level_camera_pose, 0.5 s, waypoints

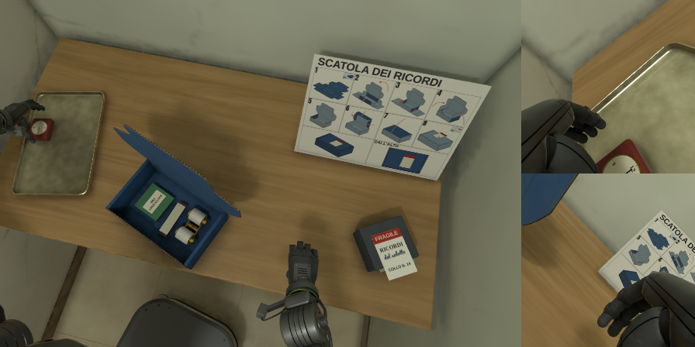R 70 855 87, 2 98 21, 9 -21 97, 26, tips 12 20 105, 18 58 105, 3 59 105, -11 59 102, -23 61 92. L -667 935 488, 5 100 0, -1 0 -100, 81, tips 13 14 102, 17 -92 102, 3 -93 103, -10 -93 101, -24 -92 83. Base. Camera 1769, -1 94 33, 100 1 0
R517714272502598521509479597026t500500500i500500500m500500500r500500500l500500500 L333734372505600500499500400081t500500500i500500500m500500500r500500500l500500500 B500500500

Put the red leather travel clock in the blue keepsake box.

R517714272502598520508480598026m500501499r500501499 L333742372505600499499499400080i500499499m500499500r500500499 B501500500
